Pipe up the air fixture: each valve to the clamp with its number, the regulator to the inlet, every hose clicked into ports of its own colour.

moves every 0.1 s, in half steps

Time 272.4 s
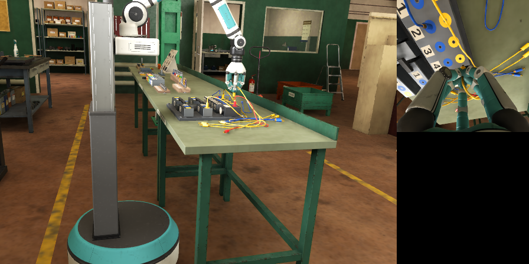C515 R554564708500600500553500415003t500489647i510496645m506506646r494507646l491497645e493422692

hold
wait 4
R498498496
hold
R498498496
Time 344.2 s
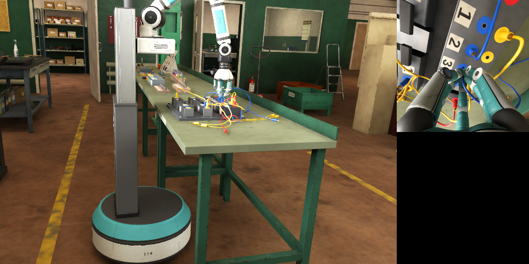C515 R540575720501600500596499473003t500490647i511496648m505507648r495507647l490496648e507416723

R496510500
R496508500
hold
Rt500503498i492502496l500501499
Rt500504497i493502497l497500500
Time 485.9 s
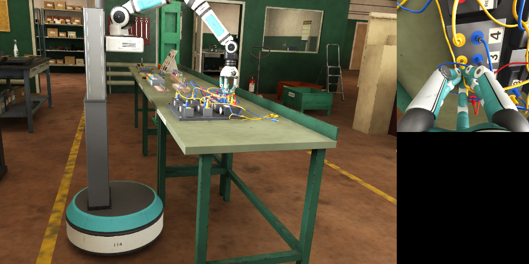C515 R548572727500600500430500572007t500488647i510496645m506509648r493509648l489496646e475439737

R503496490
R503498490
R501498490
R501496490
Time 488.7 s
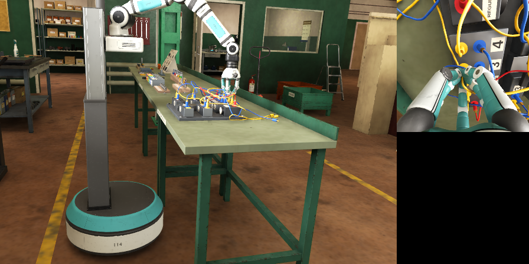C515 R550574723500600500430500572004t500490648i508496645m505508646r493509647l489496646e476442735

R496510500t500499499i503501502m502502500r500501500l500500501
R494504501t500495498i507500502m504505500r498504499l496499501
R492500503t500490498i512498502m507508500r496506500l492497501
R494498503t500490499i512498502m508509501r495507500
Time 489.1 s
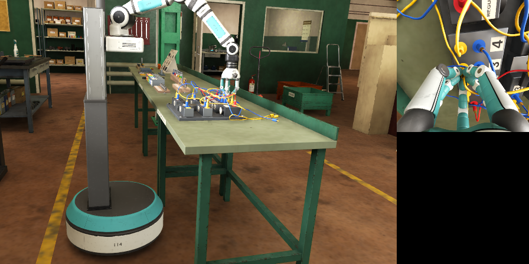C515 R550574723500600500430500572015t500484646i514495646m509512646r491512646l485495646e476442735

R496494502t500495501i511498502m507508501l496499501
R496492500t500500501m505506501r498502500l499500500
R496492500
R496492500m501503501r500499500
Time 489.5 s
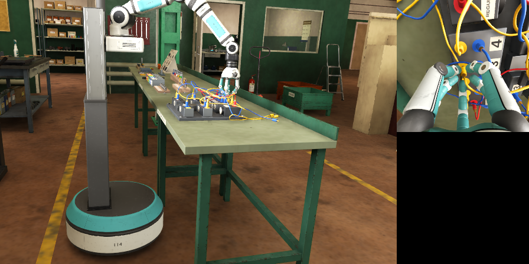C515 R549573723500600500430500572024t500482647i522493647m514518646r489515646l483495647e475441735

R498492500i501501500m500501501
Ri500501500m499500501
Ri499501499m498499500
R496498502i498501499m497499500
Ri497501499m497498500
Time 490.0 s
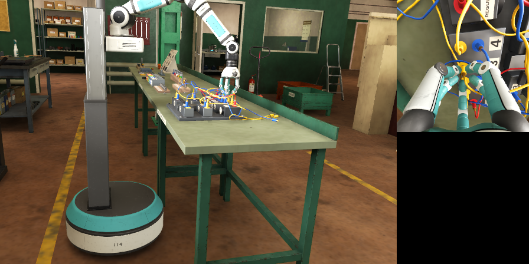C515 R549572723500600500430500572023t500482647i520493647m512517647r489515646l483495646e475440735

Ri497502500
R498498500m498498500
Rt500509500i494502500m496494500r504495500l506502500
Ri494502500
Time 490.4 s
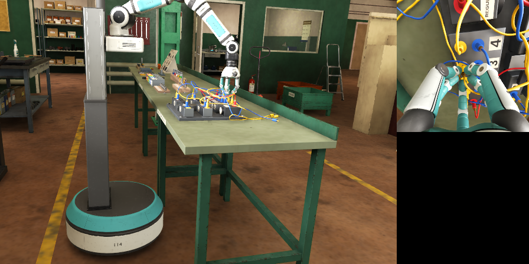C515 R549572723500600500430500572016t500486647i515494647m510514647r490513647l485495647e475440735

Rt500509500i494502500m496494500r504495500l506502500
Ri494503499m496494499r504495499l506502499
Ri494502499r504495499
Ri495502500r503496500l505501500
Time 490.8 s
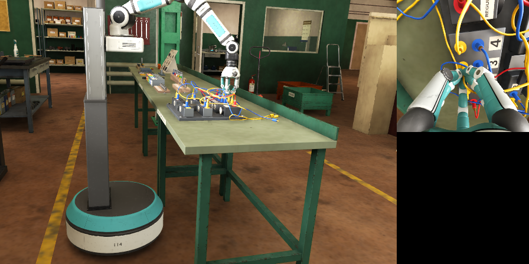C515 R549572723500600500430500572005t500490648i511496647m506509648r494509647l488497647e475440735

Rl504501499
Rl504501499
hold
hold
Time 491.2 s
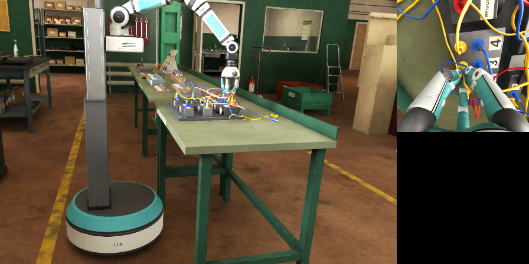C515 R549572723500600500430500572005t500490648i511496649m506509648r495509648l489497648e475440735

R498506500
R498514500
R498520500
R498522500t500503498i497501497m498496498r501496498l504501498
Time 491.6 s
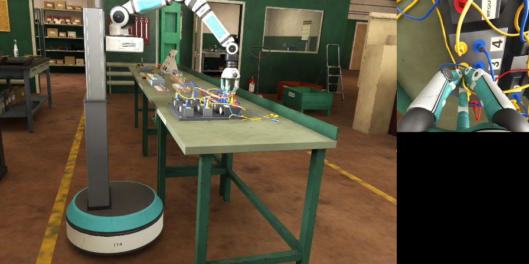C515 R550573723500600500430500572004t500490648i509497648m505508647r495509648l490497648e476441735

R496528500t500504498i496501497m498494498r502494497l506502497
R494534501t500505497i496501497m497493498r502493496l508502496
R494534501t500506496i494502496m497492497r503492495l510503494
R494532499t500508495i492503496m498496499r504491495l511504493
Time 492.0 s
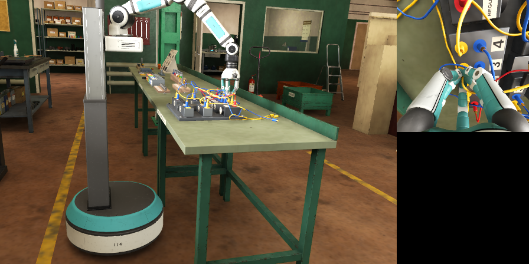C515 R550574723501600500430501572003t500490647i509496647m505507647r494507647l491496647e476443735

R494524499t500510494i491505495r505491494l512505492
R496516500
R498508500t500502500i498501500r501499500l502501500
Rt500503500i496501499r501497499l503501499
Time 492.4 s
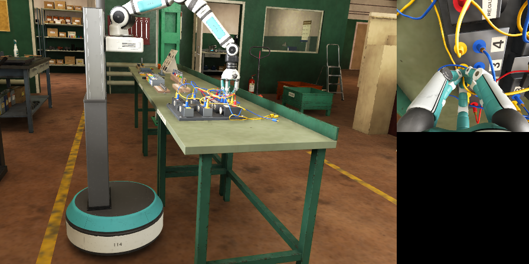C515 R549575723500600500430500572003t500491647i510497647m506508648r495508647l491497647e476443735

Rt500504500i494502499m498497499r501496499l504501499
Rt500506498i493502497r502494498l506502497
Rt500496500i500500499m504505501r495505501l499500499
Rt500491500i506497501l494498501
Ri506497501m505505501l494497501
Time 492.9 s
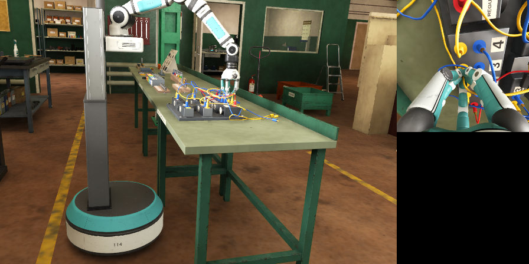C515 R550575723500600500430500572009t500488648i510497647m507510648r492511648l490497647e476443735

Rt500491499i506497500m505505500r496505500l494497500
Rt500490499i506497500m504505500r497506500l496498500
Rt500490499i505497500m504506500r497506500l499500500
Rt500488500i501499501l501501500
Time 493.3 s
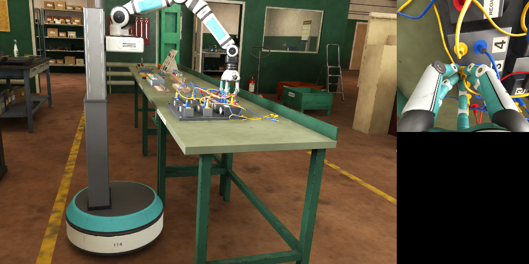C515 R550576723500600500430500572026t500476647i516494647m512515648r489516648l484494648e476443735

Rt500487500i499501500m502504499r498503499
Rm501503499
Rm501503499r498501499l500500499
hold
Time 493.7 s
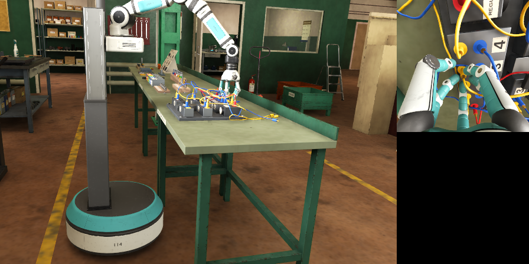C515 R550576723500600500430500572039t500463647i514495647m513518647r486519647l485495647e476443735

Rr499501500
Ri501500500m501502500
R498494500
R498472500
R500446498
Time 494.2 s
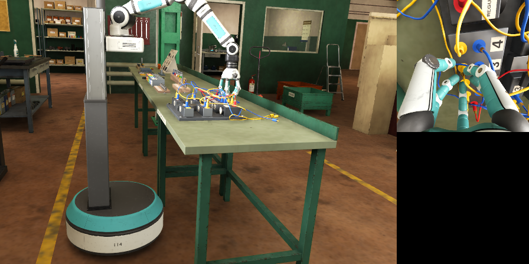C515 R550572723500600500430500572040t500463647i515495647m514519646r486520647l485495647e476442735

R500418498
R498406498
R498420498
R498446500
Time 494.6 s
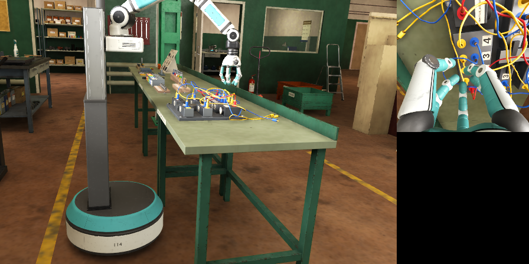C515 R550555723500600500430500572041t500463647i515495647m514520647r486520647l485495647e470431736

R500472500
hold
hold
hold
hold
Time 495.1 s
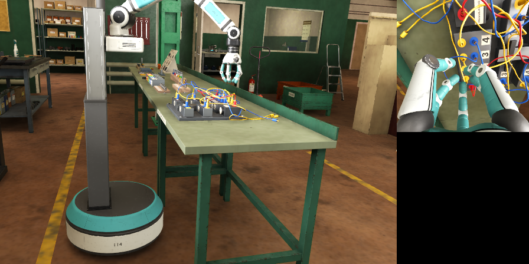C515 R550553723500600500430500572041t500463647i515495647m514520647r486520647l485495647e469429736

B505497500
B514492500
B523487500
B531482500
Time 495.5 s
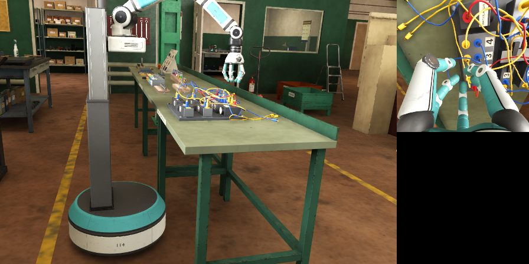C515 R555553721500600500430500572041t500463647i515495647m514520647r486520647l485495647e475429735

B537478499
B541475499
B543475500
B543475500
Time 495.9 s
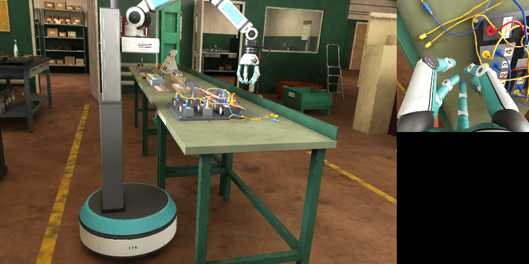C515 R576553715500600500430500572041t500463647i515495647m514520647r486520647l485495647e495429729

B540477499
B535480499
B528484500
B519488500
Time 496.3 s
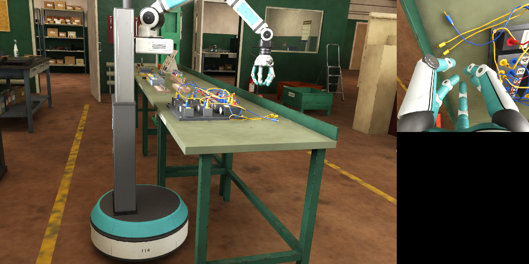C515 R593553710500600500431500572041t500463647i515495647m514520647r486520647l485495647e512429724

B510494500
hold
hold
hold
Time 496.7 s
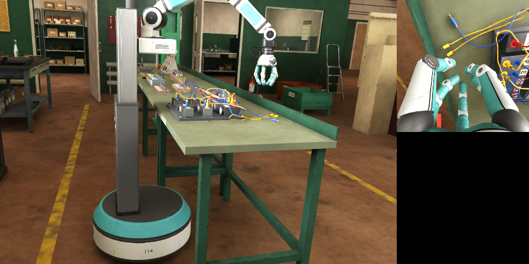C515 R595553710500600500431500572041t500463647i515495647m514520647r486520647l485495647e515428723

hold
hold
hold
hold
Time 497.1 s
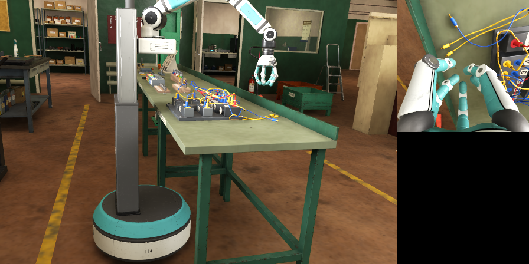C515 R596553710500600500431500572041t500463647i515495647m514520647r486520647l485495647e515429723

hold
R504514484
R510534467500500498500
R518558450496500496500
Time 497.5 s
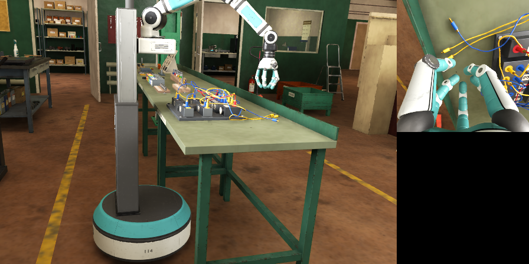C515 R597557706500600500431500572041t500463647i515495647m514520647r486520647l485495647e517433721

R523570436493502493500
R521576434493502493500
R521572440493500493500
R515556457
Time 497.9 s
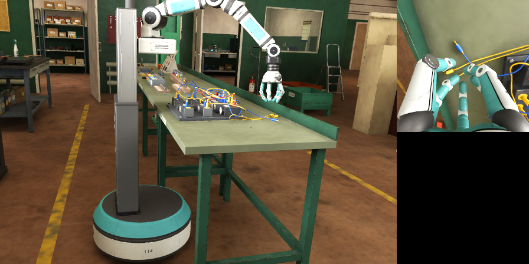C515 R602573693504600495431506572041t500463647i515495647m514520647r486520647l485495647e522447715

R506536479
R501516492
hold
hold
hold
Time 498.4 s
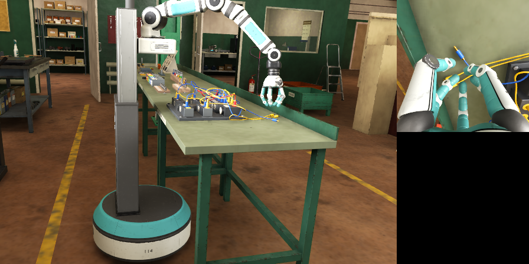C515 R604578690505600494431508572041t500463647i515495647m514520647r486520647l485495647e523452714

hold
R501520494500502498500
R503542488
R504560484500502500500
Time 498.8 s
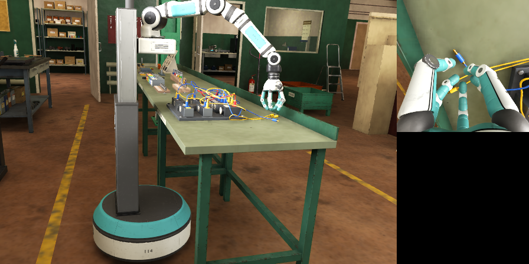C515 R604585688505600494432508573041t500463647i515495647m514520647r486520647l485495647e524456713

R506564483500502500500
R503552490
R500532496
R498518500
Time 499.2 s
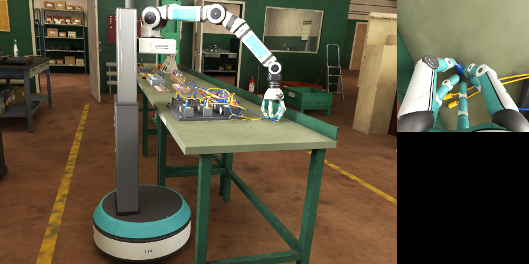C515 R605595686505600495432507573041t500463647i515495647m514520647r486520647l485495647e525468711

R496516502
Rt500501500
R498502502t500502499
Rt500502499
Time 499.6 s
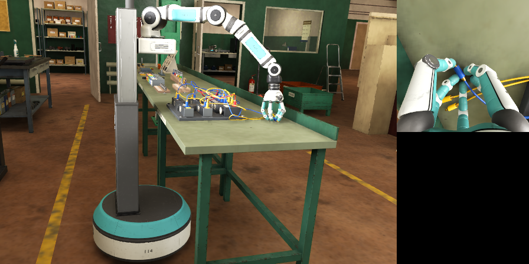C515 R605596686505600494432508573040t500464646i515495647m514520646r486520647l485495647e526470711

Rt500502499r499500500
Rt500501499r498500500
hold
Rt500499500m501501501r497501501
